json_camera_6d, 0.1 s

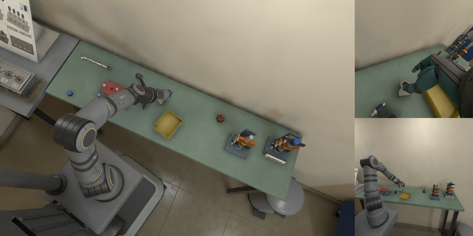R -65 -109 1100, -6 -4 100, 100 1 6, 25, tips 13 13 105, 12 65 105, 6 36 62. Base. Camera 1084, 6 -32 -95
{"arm": {"position": [-0.065, -0.109, 1.100], "rotation": [0.013, -0.999, -0.044, 0.998, 0.010, 0.063], "gripper": 0.025, "thumb": [0.013, 0.013, 0.105], "index": [0.012, 0.065, 0.105], "middle": [0.006, 0.036, 0.062]}, "base": [0.000, 0.000, 0.000]}

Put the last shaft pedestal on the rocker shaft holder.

{"arm": {"position": [-0.062, -0.112, 1.095], "rotation": [-0.268, -0.963, -0.012, 0.952, -0.267, 0.153], "gripper": 0.025, "thumb": [0.013, 0.013, 0.105], "index": [0.012, 0.066, 0.105], "middle": [0.006, 0.036, 0.062]}, "base": [0.000, 0.000, 0.000]}
